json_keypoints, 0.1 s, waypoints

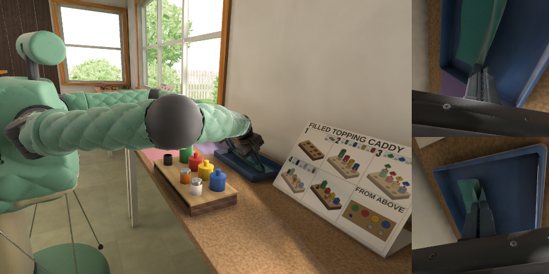R 882 -385 843, 54 0 -84, -84 -1 -54, 2. L 881 -185 844, 54 0 -84, -84 0 -54, 2. Base. Camera 216 -1124 1235, 46 84 -29, 89 -46 5
{"right": {"points": [817.4, -384.8, 944.0, 891.7, -384.9, 849.1, 873.1, -385.1, 837.1]}, "left": {"points": [816.2, -185.4, 945.4, 871.3, -185.4, 838.2, 889.9, -185.3, 850.0]}, "base": [0.0, 0.0, 0.000]}

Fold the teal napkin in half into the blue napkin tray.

{"right": {"points": [808.3, -385.7, 927.9, 883.7, -385.6, 833.8, 864.7, -385.7, 821.4]}, "left": {"points": [806.9, -186.1, 928.9, 864.7, -185.5, 823.2, 881.7, -185.5, 834.5]}, "base": [0.4, 0.5, 0.001]}
